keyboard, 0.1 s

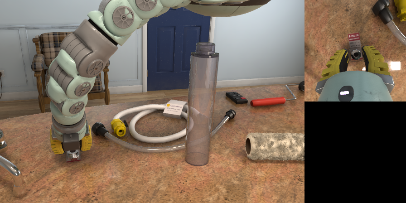R -189 367 616, -14 87 47, 96 1 28, 33. Camera 403, 0 38 93, 100 -1 0

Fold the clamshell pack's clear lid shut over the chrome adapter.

> r4 w3 k4 l1 x3
